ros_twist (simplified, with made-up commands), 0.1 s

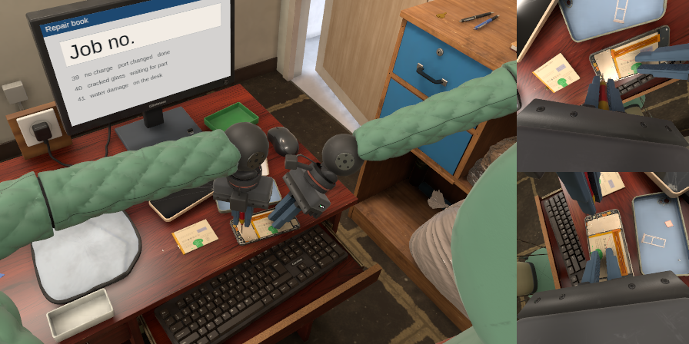R 605 -192 21, 12 67 -74, 99 -17 0, 13. L 620 -112 56, 0 0 -100, -69 -72 0, 13. Base. Camera 95 211 824, 58 -40 -71, -53 -85 4

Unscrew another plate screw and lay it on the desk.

right_twist: {linear: {x: 0.000, y: 0.000, z: 0.000}, angular: {x: 0.00, y: 0.00, z: 0.00}}
right_gripper: {position: 0.013}
left_twist: {linear: {x: 0.000, y: -0.001, z: 0.000}, angular: {x: 0.05, y: 0.02, z: 1.98}}
left_gripper: {position: 0.000}
cmd_vel: {linear: {x: 0.000, y: 0.000}, angular: {z: 0.00}}
